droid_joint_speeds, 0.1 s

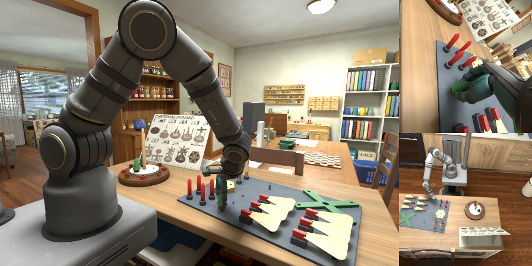R joints 76 32 37 120 34 33 -112, 389 -160 890, 0 0 -100, 78 62 0, 20, tips 13 22 105, 20 55 105, 5 54 105. Torso joints 579. Base. Camera -141 -425 1190, 82 54 -16, 55 -83 0

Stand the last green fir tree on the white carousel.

[0.03, -0.61, 0.23, 0.10, 0.15, 0.36, 0.22, 0.94, 0.000, 0.000, 0.000, 0.000, 0.000, 0.000, 0.000, 0.000, 0.000, 0.000, 0.000, 0.000, 0.00]
